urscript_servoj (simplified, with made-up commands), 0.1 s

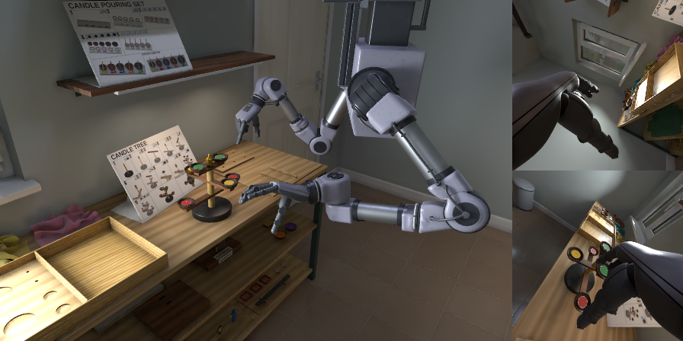R joints 14 9 130 40 -110 -26, 448 -207 302, 3 2 -100, 63 78 3, 71, tips 15 -12 123, 26 104 125, 5 43 74, -11 40 66, -27 38 59. L joints -51 28 135 -74 -40 68, 314 365 309, 59 53 -61, -77 13 -62, 96, tips 15 12 123, 26 -105 124, 5 -106 125, -16 -106 122, -40 -102 103. Torso joints 561. Base. Camera 197 1193 851, 14 -89 -44, -99 -16 1
right: servoj([0.2406, 0.1564, 2.2713, 0.7018, -1.9116, -0.4503])
right: rq_move(67)
right: set_thumb([0.015, -0.012, 0.123])
right: set_index([0.026, 0.104, 0.125])
right: set_middle([0.005, 0.043, 0.074])
right: set_ring([-0.011, 0.040, 0.066])
right: set_little([-0.027, 0.038, 0.059])
left: servoj([-0.8969, 0.4892, 2.3501, -1.2964, -0.6920, 1.1884])
left: rq_move(0)
left: set_thumb([0.015, 0.012, 0.123])
left: set_index([0.026, -0.105, 0.124])
left: set_middle([0.005, -0.106, 0.125])
left: set_ring([-0.016, -0.106, 0.122])
left: set_little([-0.040, -0.102, 0.103])
set_torso([0.561])
set_base([0.000, 0.000, 0.0000])

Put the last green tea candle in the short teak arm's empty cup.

right: servoj([0.1806, 0.1874, 2.3498, 0.7385, -1.9144, -0.4108])
right: set_index([0.026, 0.105, 0.125])
right: set_little([-0.027, 0.037, 0.059])
left: servoj([-0.8951, 0.4862, 2.3493, -1.2981, -0.6906, 1.1870])
